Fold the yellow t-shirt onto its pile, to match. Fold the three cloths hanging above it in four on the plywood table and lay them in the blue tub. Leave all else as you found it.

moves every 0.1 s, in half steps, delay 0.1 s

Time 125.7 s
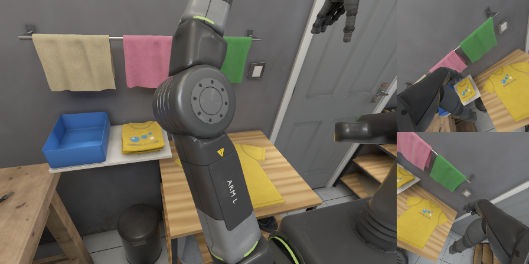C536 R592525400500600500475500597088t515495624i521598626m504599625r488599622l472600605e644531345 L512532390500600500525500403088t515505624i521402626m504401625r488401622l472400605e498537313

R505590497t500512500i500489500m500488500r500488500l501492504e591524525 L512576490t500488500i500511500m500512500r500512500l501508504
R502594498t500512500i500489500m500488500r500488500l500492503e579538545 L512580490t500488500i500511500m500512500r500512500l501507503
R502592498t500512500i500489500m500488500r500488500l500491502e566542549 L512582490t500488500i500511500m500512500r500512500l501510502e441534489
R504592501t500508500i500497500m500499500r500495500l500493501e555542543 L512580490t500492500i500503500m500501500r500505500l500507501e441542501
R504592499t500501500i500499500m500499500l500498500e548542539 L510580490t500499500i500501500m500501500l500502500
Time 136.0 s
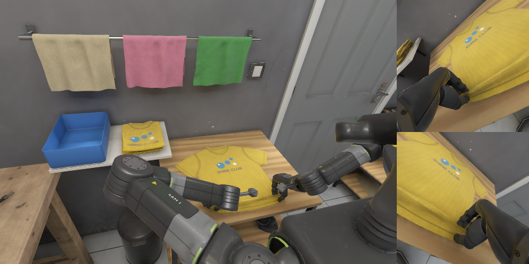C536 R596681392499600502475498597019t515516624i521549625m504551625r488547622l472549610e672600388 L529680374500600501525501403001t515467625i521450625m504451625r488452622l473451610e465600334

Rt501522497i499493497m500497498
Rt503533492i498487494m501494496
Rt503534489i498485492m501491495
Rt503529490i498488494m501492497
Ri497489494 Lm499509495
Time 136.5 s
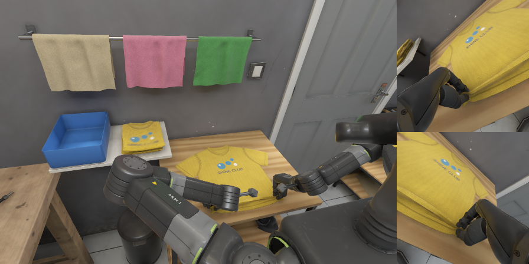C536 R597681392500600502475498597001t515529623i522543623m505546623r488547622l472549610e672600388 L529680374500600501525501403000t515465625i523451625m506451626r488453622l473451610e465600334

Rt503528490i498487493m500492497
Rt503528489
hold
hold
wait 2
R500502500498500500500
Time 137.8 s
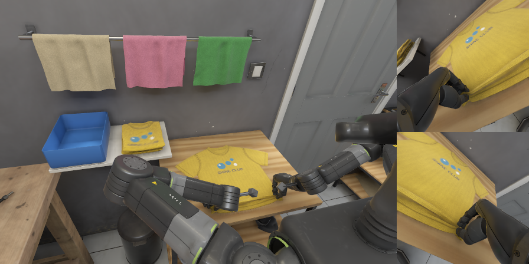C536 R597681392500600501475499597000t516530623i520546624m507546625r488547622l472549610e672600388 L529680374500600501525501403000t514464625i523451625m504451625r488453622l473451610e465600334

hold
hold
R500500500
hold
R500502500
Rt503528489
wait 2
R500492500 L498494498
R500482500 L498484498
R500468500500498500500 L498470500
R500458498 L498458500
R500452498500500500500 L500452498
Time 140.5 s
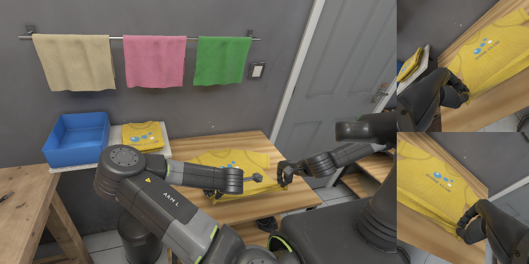C536 R597662392500600499475501597000t516531623i520546624m507546625r488547622l472549610e676588384 L528662374499600500524500403000t514464625i523451625m504451625r488453622l473451610e463588328

hold
hold
R502486498496500499500 L500486500496500499500
R502472500492500499500 L500472500492500499500
R502458500489500496500 L498456500487500496500
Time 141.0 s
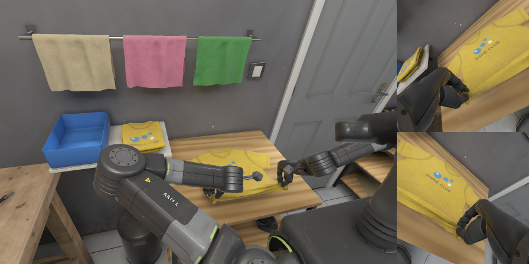C536 R597661392501600497475503597000t516531623i520546624m507546625r488547622l472549610e677588384 L528661374500600498524499403000t514464625i523451625m504451625r488453622l473451610e463587327

R500448498485500495500e509460483 L498448498483498495500
R500440498483500495500 L498442498483498495500e502460478
R500440498483500495500 L501442496482500497500
R503440496485500495500 L501440494484502497500
R503442494484500497500 L501440494486500498500
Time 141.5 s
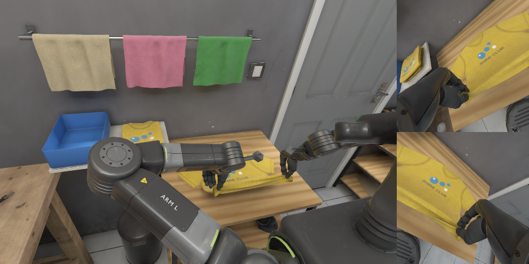C536 R597645391505598482476518595000t516531624i520546624m507546625r488547622l472549610e679578379 L528646373504598482524482405000t514464625i523451625m504451625r488453622l473451610e463577322

R501442492486500498500 L501442494489500496500
R501442492490500498500 L501442492489500496500
R501442492492498497500e501472486 L502442490490500498500
R504442491492500497500 L502442490492500499500
R504440489492500499500 L504442489494500499500e506474487
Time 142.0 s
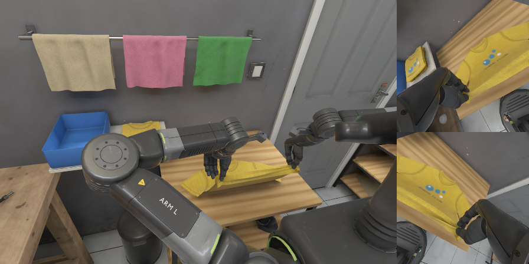C536 R597632390507596474476527593000t516531624i520546624m507546625r488547622l472549610e680573376 L529632371506596474524473407000t514464625i523451625m504451625r488453622l473451610e464573319

R504442489494500499500 L502444486494500499500e508474487
R504444487494500499500 L504444487494500499500
R503444484494500499500 L505444485494500499500
R503444482494500497500 L505444483494500499500
R506444481 L504444480
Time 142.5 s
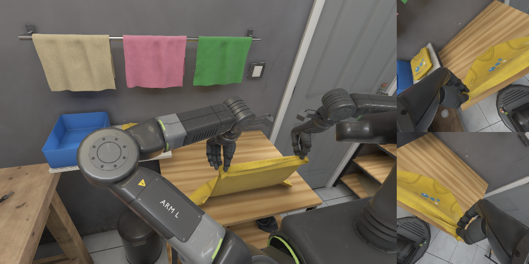C536 R598617386508595469476532592000t516531624i520546624m507546625r488547622l472549610e680568373 L530617368508595469524469408000t514464625i523451625m504451625r488453622l473451610e466567316

R506444481498500500500 L504444478498500500500
R506446479498500500500 L506446479498500500500
R506446477 L508446479e511476486
R506446477 L506446477
R507446475e500476480 L507448473
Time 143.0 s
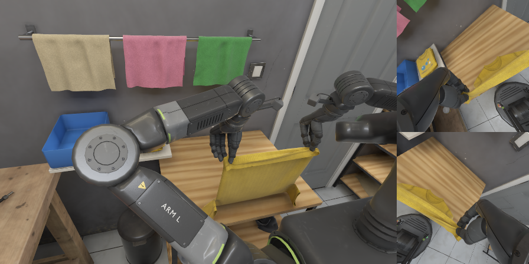C536 R600602380509594467477534591000t516531624i520546624m507546625r488547622l472549610e680562369 L531602362508594468524467409000t514464625i523451625m504450625r488453622l473451610e468561312

R507448471e502476478 L507448471
R508450469e502480480 L508450469
R508450469e501482482 L508450469
R510452467e501482482 L508452467
R510454467e501482482 L510454467
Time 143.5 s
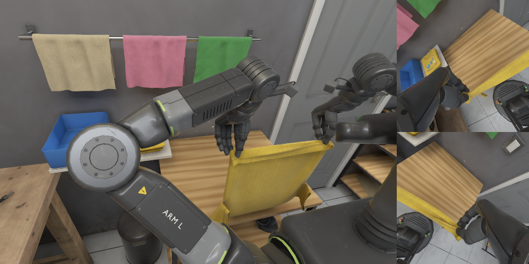C536 R602589373509594467477534591000t516531624i520546624m507546625r488547622l472549610e680556363 L533589354508594468524467409000t514464625i523451625m504450625r488453622l473451610e470556307

R507462473e501486486 L507462473
R506472481e498490489 L506472479
R502486490 L502486488
R501496496 L501494496498500500500
R500498500
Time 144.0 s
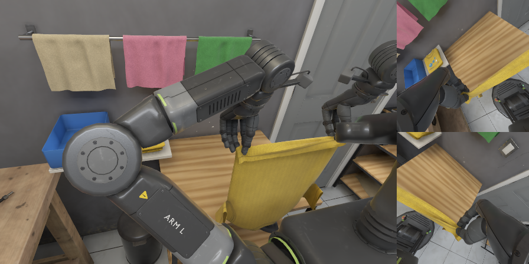C536 R603583368509594467477534591000t516531624i520546624m507546625r488547622l472549610e680554361 L534583349508594468524467409000t514464625i523451625m504450625r488453622l473451610e471554305

L500500502
hold
hold
hold
L500500500
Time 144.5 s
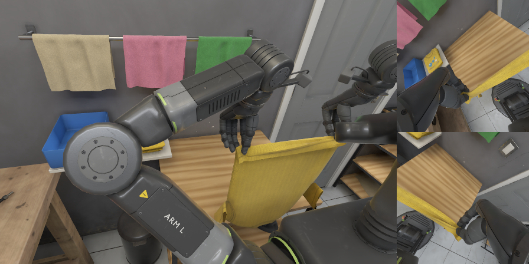C536 R603583368509594467477534591000t516531624i520546624m507546625r488547622l472549610e680554361 L534584350508594467524466409000t514464625i523451625m504450625r488453622l473451610e471554305

hold
hold
hold
hold
hold
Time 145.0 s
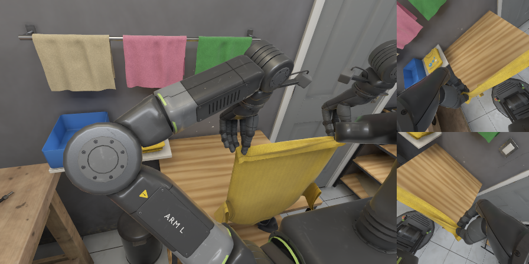C536 R603583368509594467477534591000t516531624i520546624m507546625r488547622l472549610e680554361 L534584350508594467524466409000t514464625i523451625m504450625r488453622l473451610e471554305

hold
hold
hold
hold
hold
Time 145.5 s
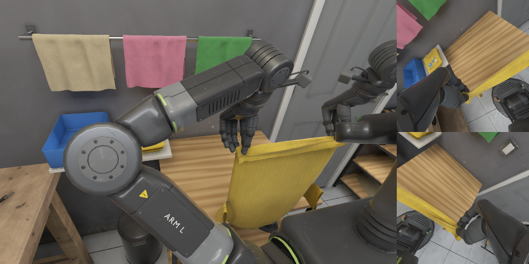C536 R603583368509594467477534591000t516531624i520546624m507546625r488547622l472549610e680554361 L534584350508594467524466409000t514464625i523451625m504450625r488453622l473451610e471554305

hold
hold
hold
hold
hold
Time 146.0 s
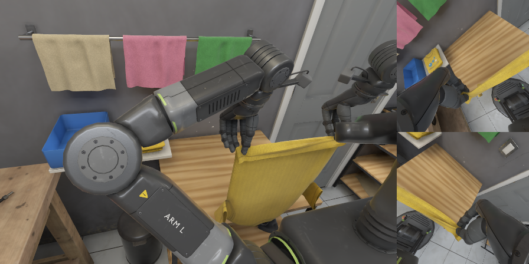C536 R603583368509594467477534591000t516531624i520546624m507546625r488547622l472549610e680554361 L534584350508594467524466409000t514464625i523451625m504450625r488453622l473451610e471554305

hold
hold
hold
hold
hold
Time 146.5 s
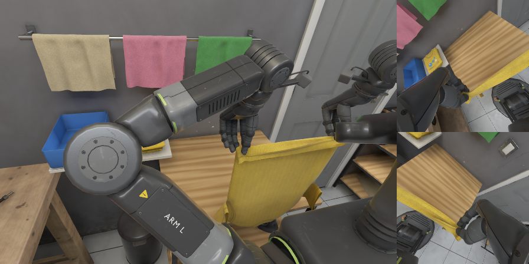C536 R603583368509594467477534591000t516531624i520546624m507546625r488547622l472549610e680554361 L534584350508594467524466409000t514464625i523451625m504450625r488453622l473451610e471554305

hold
hold
hold
R500508502 L497508504
R499520506 L497518508
R498534512 L496530513
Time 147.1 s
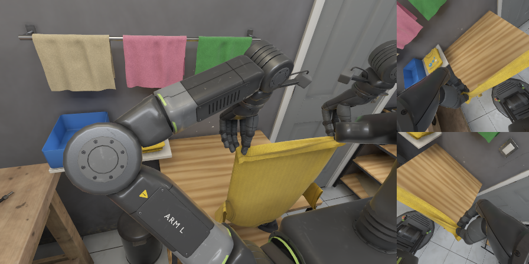C536 R603584368509594467477534591000t516531624i520546624m507546625r488547622l472549610e680554361 L534584350508594467524466409000t514464625i523451625m504450625r488453622l473451610e471554305

R495542517 L495536517
R494544521 L494540521
R496544524 L494540523
R496542524 L491540527e492514509
R493540527e500512512 L491538529
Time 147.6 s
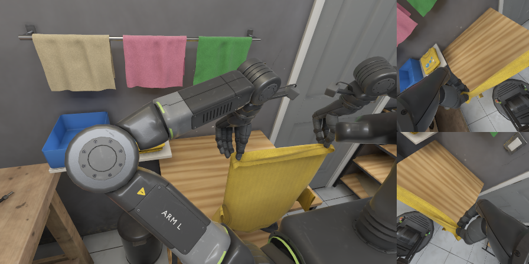C536 R602594373509594467477534591000t516531624i520546624m507546625r488547622l472549610e681559365 L533594355508594467524466409000t514464625i523451625m504450625r488453622l473451610e469558308

R493536529 L492534531
R492532533502500500500 L492534533502500500500
R492532535504500501500 L490532535504500501500
R489530539 L489530537
R489528537504500503500 L491528537504500501500
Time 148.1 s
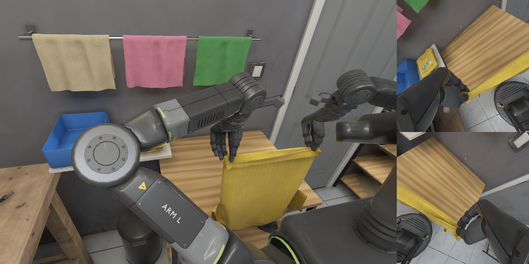C536 R600604381509594468476533591000t516531624i520546624m507546625r488547622l472549610e680562369 L531604364508594468524467409000t514464625i523451625m504450625r488453622l473451610e468562312

R491528537504500503500 L491530537506500501500
R492530535506500501500 L492530535
R492530535 L490530535504500501500
R492530535504500501500 L490530535504500501500
R492532533506500503500e494510509 L490532533506500501500
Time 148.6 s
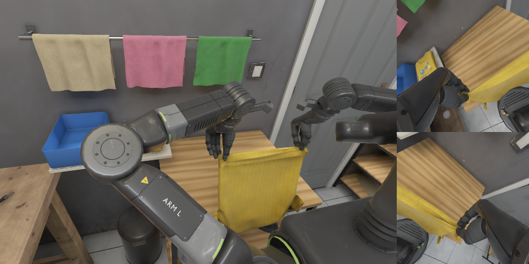C536 R597612391508595471476530592000t516531624i520546624m507546625r488547622l472549610e678566373 L528612374507595471524470408000t514464625i523451625m504450625r488453622l473451610e467566317

R492532533 L492532533506500501500e500510512
R492532531506500501500 L492532531506500501500e502510513
R492534531506500501500 L492532531506500501500e499514514
R490534531506500501500 L492534531506500501500e499514514
R492532531506500501500 L492532531506500501500
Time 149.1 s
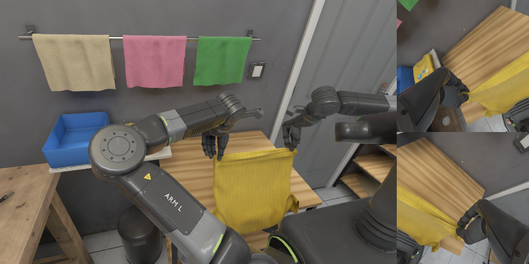C536 R595622401507597475476526593000t516531624i520546624m507546625r488547622l472549610e676570376 L526621383506597475524474406000t514464625i523451625m504450625r488453622l473451610e467569321

R492534531506500501500 L492532531506500501500
R492534531506500503500 L490534531506500501500
R492534531506500503500 L490534531506500501500
R492534531506500501500 L492534531506500501500
R492534531506500501500 L492534531506500501500
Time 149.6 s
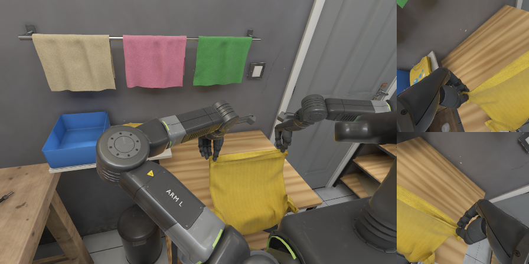C536 R592631410505598479475522594000t516531624i520546624m507546625r488547622l472549610e674574380 L523630392506598479524479405000t514464625i523451625m504450625r488453622l473451610e467573325

R492534531506500501500 L492534531506500503500
R492534531506500501500 L492534531506500501500
R492534531506500503500e488510510 L492534531506500501500
R493534529506500503500e488512510 L491536529506500501500
R493534529506500501500 L491534529506500501500
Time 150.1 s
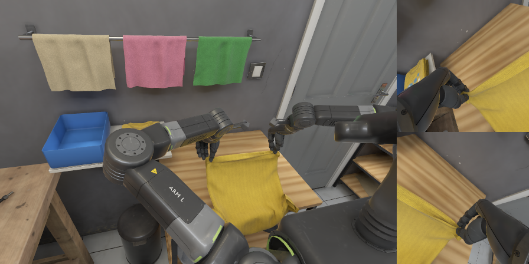C536 R590642420504599484475517595000t516531623i520546624m507546625r488547622l472549610e670579384 L521641402504599484524484404000t514464625i523451625m504450625r488453622l473451610e468579331

R493536529506500501500 L493536529506500501500e507514518
R493536529 L493536529
R493536529506500501500 L493536529504500501500
R493538529506500501500 L493536529506500501500
R493536529 L493534529506500501500
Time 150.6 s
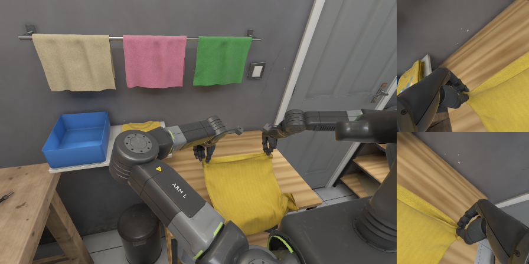C536 R588651427504599487475513596000t516531623i520546624m507546625r488547622l472549610e667583387 L519650410503599487525487404000t514464625i523451625m504450625r488453622l473451610e470583335

R493534529506502503500 L491536529506500503500
R493534529 L491534529506500501500
R492534531506500501500 L492534531506500501500
R492534531506500501500 L492534531506500501500
R492534531506500501500 L492532531506500501500e514518521
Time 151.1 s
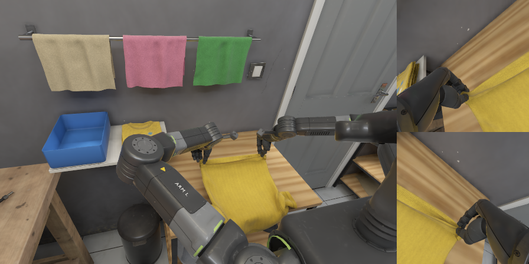C536 R585662437502600492475509596000t516531623i520546624m507546625r488547622l472549610e662591390 L516661419502600492525492403000t514464625i523451625m504450625r488453622l473451610e472590340

R492534531506500501500 L492532531506500501500
R492532533506500501500e480518509 L492532533506500501500
R492532533506500503500e478516508 L490532533506500501500
R490530533508500503500e478520508 L490530533506500503500
R492528533e478524508 L492528533506500503500
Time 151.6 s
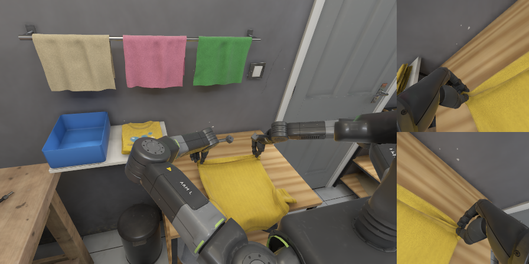C536 R583670445501600496475505597000t516531623i520546624m507546625r488547622l472549610e658595392 L514669427501600496525496403000t514464625i523451625m504450625r488453622l473451610e475595344

R493524525506500501500 L493526525506500501500
R496516520 L494516519
R499506508 L496506509
L500500502502500500500
hold
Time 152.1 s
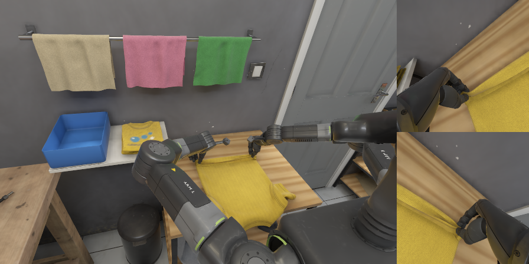C536 R581676451500600499475501597000t516531623i520546624m507546625r488547622l472549610e654599394 L512675434500600500525500403000t514464625i523451625m504450625r488453622l473451610e477599348

R500498498
hold
hold
L500496498
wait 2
L501496496
hold
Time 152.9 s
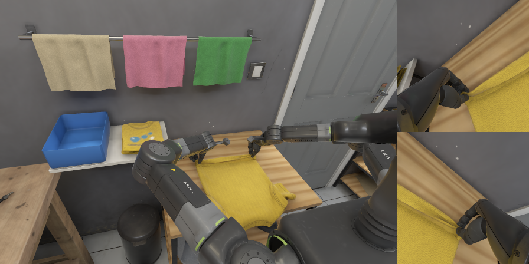C536 R581676451500600499475501597000t516531623i520546624m507546625r488547622l472549610e654599394 L513675434500600500525500403000t514464625i523451625m504450625r488453622l473451610e477599347

hold
R500498502 L500498502
R499500506 L499500506
R498502510 L498502510
R498504512 L498504512
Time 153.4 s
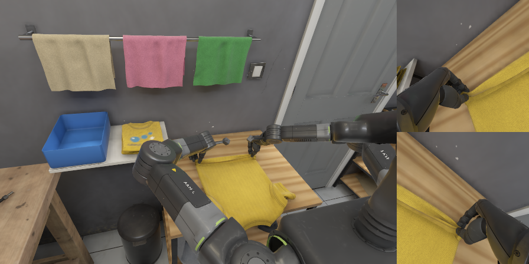C536 R581676453500600499475501597000t516531623i520546624m507546625r488547622l472549610e653600394 L512675435500600500525500403000t514464625i523451625m504450625r488453622l473451610e478600348

R498504514 L496504513
R496502511 L496502513
R496500509 L496500509
R497500506 L499500506
R499500504
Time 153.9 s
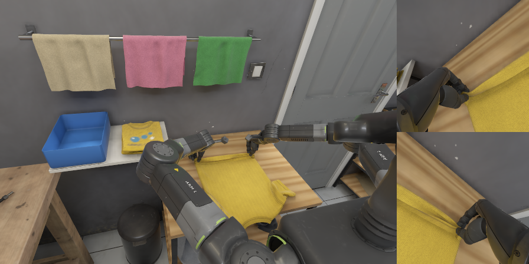C536 R580678456500600499475501597000t516531623i520546624m507546625r488547622l472549610e651601394 L511676438500600500525500403000t514464625i523451625m504450625r488453622l473451610e479601349

L500498500
hold
hold
R502496500502500500500t502527490 L500498500502500500500
R502496502504500501500t501518495i500496498m497501499r499509502l497508502 L500496502504500501500t503479492i498507497m500499499r499491502l497492502
R499496504506500501500t499491502i502524504m497521503r497532504l495527503 L499496504504500501500t501510502i500479504m499475503r498470504l495475503
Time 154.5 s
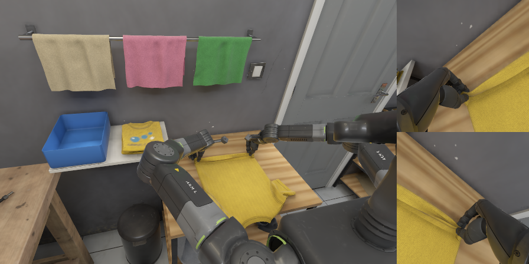C536 R580678456500600500475500597000t516531623i520546624m507546625r488547622l472549610e651602395 L511677439500600500525500403000t514464625i523451625m504450625r488453622l473451610e480601350

R499496504t500472502i501546502m498546501r497547501l498542498 L499496504504500501500t501537501i502455502m500458501r498459502l498458498
R499496504504500501500t500460501i500549499m499543500r499540498l502535495 L499496504504500501500t501546500i499459500m501458499r500463499l502461494e507494505
R497496504504500503500t500471499i499531497r503523496l503520494 L499496504504500501500t501534498i498475497r502479497l503478495e506494503
R497496504504500503500t500485499m499513498r503510497l503509497 L499494504506500501500t501514498i497487497m500489498r502490497l503488495e504498503
R499496504504500501500l502507497 L499496504t500503499i499493498r501493498e502506502
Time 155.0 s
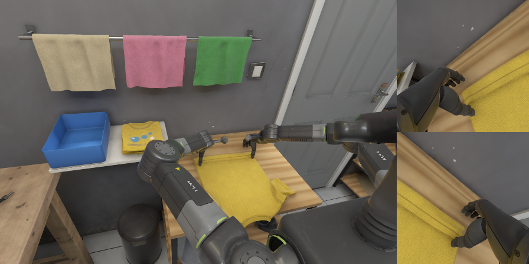C536 R579677458499600504475496597084t515497625i521598625m504594626r486597623l471591609e651602395 L511676441499600504525504403085t515505625i522407627m504403626r487406623l471405607e480601350

R499496504506500501500m500504499l501507497 L499496504504500503500l501496498
R499496504l500505498 L497496504504500503500
R499496504504500501500 L499496504504500501500
R499496504504500501500 L499496504504500501500
R499496504504500501500 L499496504506500501500
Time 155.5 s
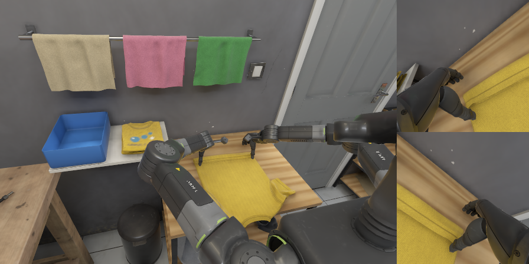C536 R579677460498600508475492596090t515494625i521599625m504599625r487600622l472599605e651603395 L510676443498600508525508403090t515506624i521401625m504401626r487400622l472401605e480601350

R499496504504500501500 L499496504
R499496504506500501500 L497496504504500501500
R499496504 L499496504504500501500
R499496504504500501500 L499496504504500501500
R497494504504500501500 L499496504504500501500
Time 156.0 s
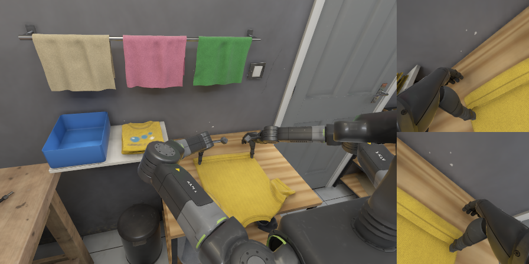C536 R579676462498599511475489596090t515494625i521599625m504599625r487600622l472599605e651603395 L510675444497599511525511404090t515506624i521401625m504401626r487400622l472401605e480602350

R499496504506500503500 L499496504506500501500
R499496504 L499496504
R499496504504500501500 L497496504504500501500
R497494504504500501500 L499494504504500503500
R499496504504500501500 L497496504504500503500
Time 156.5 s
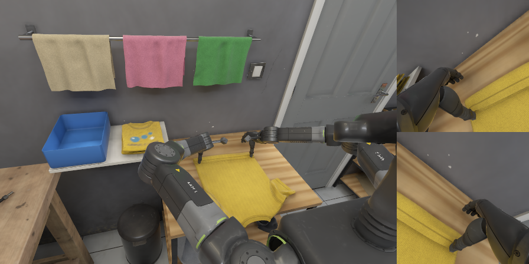C536 R578676463496599514475485596090t515494625i521599625m504599625r487600622l472599605e651604395 L510675446497599515524515404090t515506624i521401625m504401626r487400622l472401605e480602350

R499496504504500501500 L499496504506500501500
R499496504506500501500 L499496504
R499496504 L499496504504500501500
R499498504504500501500 L499496504504500501500
R499496504504500501500 L499496504504500501500
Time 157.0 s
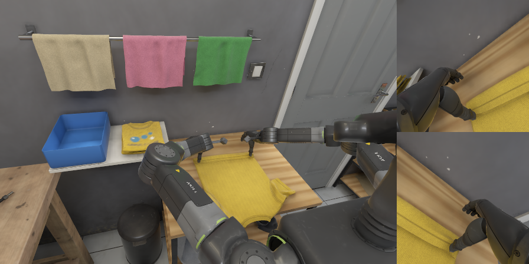C536 R578675465496598518475481595090t515494625i521599625m504599625r487600622l472599605e650605395 L509674448495598519524519405090t515506624i521401625m504401626r487400622l472401605e480603350

hold
L500496498502500500500
hold
L500498498
hold
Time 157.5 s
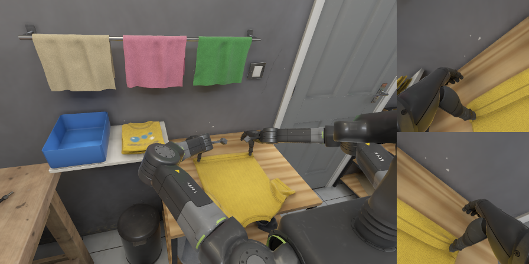C536 R578675466495598520475480595090t515494625i521599625m504599625r487600622l472599605e650605395 L509674448495598520524521405090t515506624i521401625m504401626r487400622l472401605e480604350

hold
R500500500 L500502498
R500504502 L500504500
R499504506 L501504506
R496502509502500500500e486500501 L500502510
R496500513504500503500 L498500512502500500500
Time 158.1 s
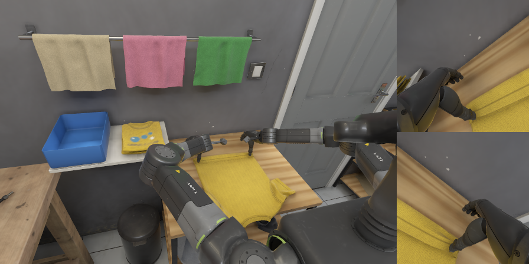C536 R577676467495598520475480595090t515494625i521599625m504599625r487600622l472599605e649605395 L509675449495598520524521405090t515506624i521401625m504401626r487400622l472401605e481605351

R496496513504500503500 L496498513504500501500
R498496514504500501500 L496496513506500501500
R496496513506500501500 L498494514506500503500
R496496513506500501500 L498496514506500503500
R498496514506500501500t500501499 L496496513506500501500e511502508
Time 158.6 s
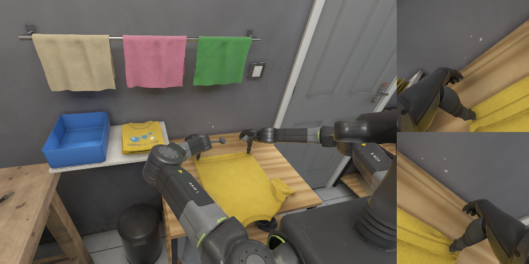C536 R576676471494597523475476594090t515494625i521599625m504599625r487600622l472599605e647607395 L508675454494597524524524406090t515506624i521401625m504401626r487400622l472401605e483606352

R498496514506500501500 L496496513506500501500
R498498514t499501499 L495494515
R496498513504500501500 L498498514504500501500
R496496513504500501500 L498498514
R496496513504500503500 L498496514504500501500
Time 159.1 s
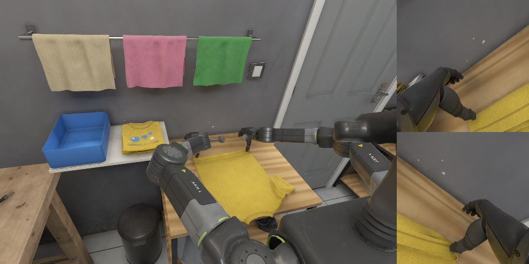C536 R575676475493596527476473593090t515494624i521599625m504599625r487600622l472599605e645608395 L507675458493596527524528407090t515506624i521401625m504401626r487400622l472401605e485607354

R497496516504500503500t500501501 L497494516504500501500
R498498514504500501500 L498496514504500501500
R496496513504500501500 L496496513504500501500
R495498515504500501500 L496498513504500501500
R497498516504500501500 L496498513
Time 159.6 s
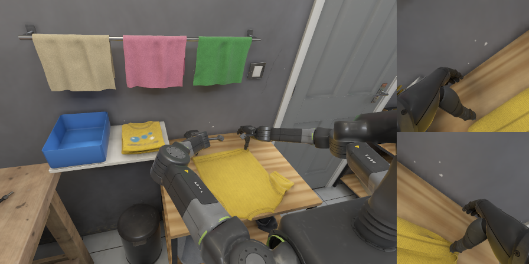C536 R574675479492595529476470592090t515494624i521599625m504599625r487600622l472599605e642610396 L506674462493595530523531408090t515506624i521401625m504401626r487400622l472401605e487609355

R498498512 L498498512502500500500
R499498506 L499496508
R500498502502500500500 L500496502502498500500
Rt500502500
hold
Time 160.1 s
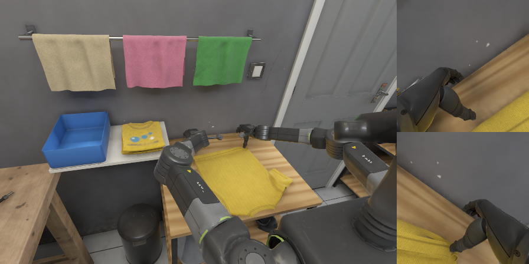C536 R573675482492595531476468592090t515494624i521599625m504599625r487600622l472599605e640611396 L505674465492595531524532408090t515506624i521401625m504401626r487400622l472401605e490610356

L500498498
hold
R500496498t500506500i500494500m500495500r500495500l500496502 L501496496t500494500i500505500m500504500r500504500l500504502
R501494494500500500500t500511500i500489500m500489500r500489500l500491504 L503492494498500500500t500489500i500511500m500510500r500510500l500509504
R502490490498498500500t500513500i500488500m500488500r500488500l500489504 L504490491t500488500i500512500m500511500r500511500l500510504
R501486486496498499500t500512500i500488500m500488500r500488500l500489502 L507486485496498499500t500488500i500512500m500512500r500511500l500511502
